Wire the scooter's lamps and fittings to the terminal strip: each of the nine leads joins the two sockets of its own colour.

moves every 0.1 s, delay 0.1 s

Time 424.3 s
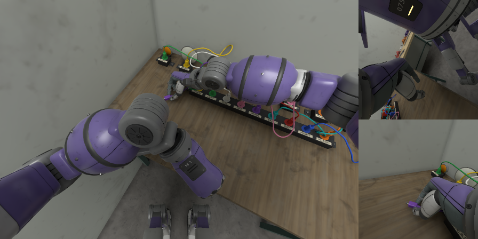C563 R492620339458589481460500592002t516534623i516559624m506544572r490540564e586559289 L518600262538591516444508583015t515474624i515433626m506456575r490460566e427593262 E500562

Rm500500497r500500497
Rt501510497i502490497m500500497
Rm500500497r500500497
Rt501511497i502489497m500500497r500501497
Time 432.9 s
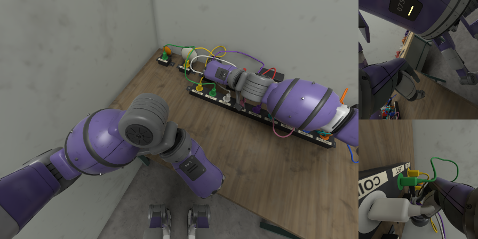C562 R533612364504557582404478520000t505541621i516560626m506545562r490543556e603567269 L518599262538591516444508583015t515474624i515433626m506456575r490460566e427593263 E500562

hold
hold
Rt513530485i507461478
hold
hold
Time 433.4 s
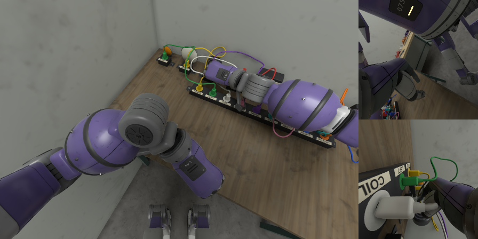C562 R534613364503558581405476520000t506541621i516561626m506545562r490543556e603568268 L518599262538591516444508583015t515474624i515433626m506456575r490460566e427593263 E500562

R503504501
R500500500t513529486
R500500500t512520492i505469486m500500502r500499502
Rt510503500i501488496m500499507r500497506
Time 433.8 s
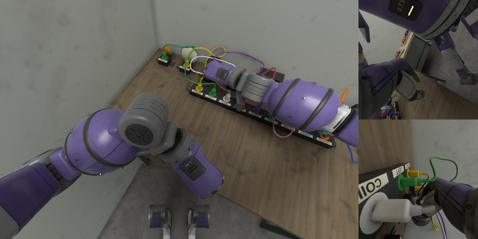C563 R533612363504559581405477521000t506541621i517561626m506545562r490543556e603567268 L518599262538591516444508583015t515474624i515433626m506456575r490460566e427593262 E500562

Rt509490503i499503499m500500507r500498506
Rt509489503i499505500m500499509r500499506
Rt507490502i499505500r500499505
Rt502495501i499503500
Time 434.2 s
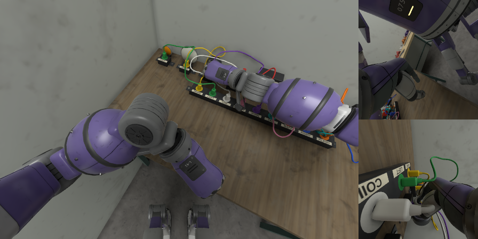C563 R533613363504559580405478521008t515531624i516564625m507544572r490541563e603567268 L518599262538591516444508583015t515474624i515433626m506456575r490460566e427593262 E500562

Rt499499500r500500502
R500498499t499499500
R500488495
R499476490
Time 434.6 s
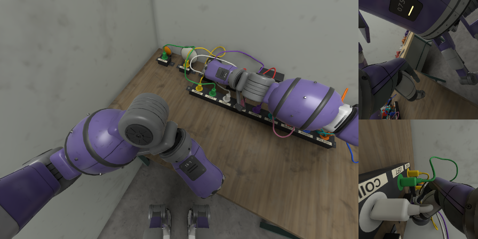C563 R534612363504559580405478521012t516528625i515566625m507544574r490540566e603567268 L518599262538591516444508583015t515474624i515433626m506456575r490460566e427593262 E500562

R498463485
R497456481
R496452479
R495451478i500501500
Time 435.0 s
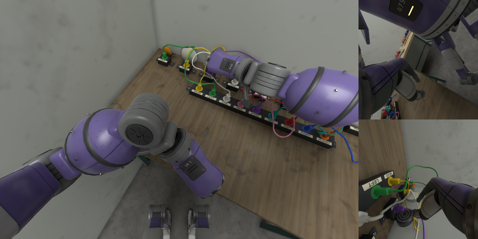C563 R533595356504559581405478521013t515527625i515566625m507544574r490540566e609559267 L518599262538591516444508583015t515474624i515433626m506456575r490460566e427593262 E500562

R494452479498499501500
R492450479497497500500t500498499i500502500e511465501
R491451479495495499500t500495499i500505500
R489452478493495499500t500498500i500502500
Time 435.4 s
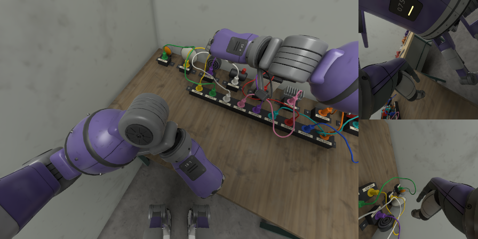C563 R529574347502561579404478519014t515526624i515567625m507544574r490540566e615546266 L518599262538591516444508583015t515474624i515433626m506456575r490460566e427593262 E500562

R488454478491494499500t500494500i500506500
R488453478490493499500t500497500i500503500
R491462482492494499500t500492500i500508500
R492470486494495500500t500491500i500509500
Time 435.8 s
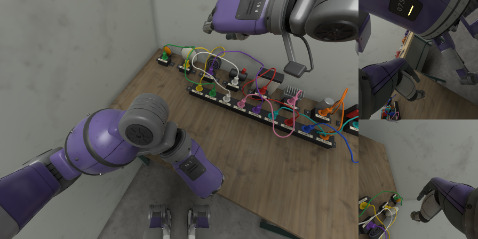C563 R525555337497571571402482513023t515521624i515573625m507544574r490540566e616532268 L518599262538591516444508583015t515474624i515433626m506456575r490460566e427593262 E500562

R496483492
R499494498499499500500
hold
hold
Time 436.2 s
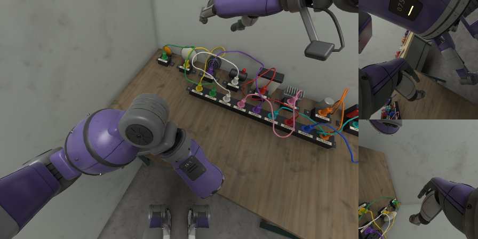C563 R523549334495573568402483510035t515513624i515581625m507544574r490540566e616527269 L518599262538591516444508583015t515474624i515433626m506456575r490460566e427593262 E500562

hold
hold
hold
hold
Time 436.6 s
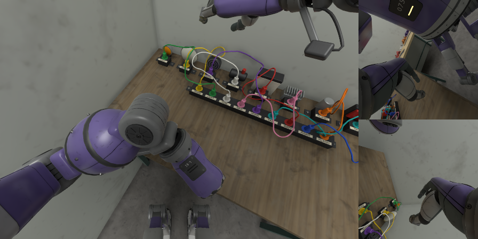C563 R523549334495573568402483510035t515512624i515581625m507544574r490540566e616527269 L518599262538591516444508583015t515474624i515433626m506456575r490460566e427593262 E500562

hold
hold
hold
hold
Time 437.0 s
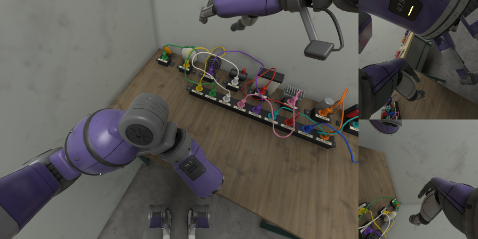C563 R523549334495573568402483510035t515512624i515581625m507544574r490540566e616527269 L518599262538591516444508583015t515474624i515433626m506456575r490460566e427593262 E500562

done
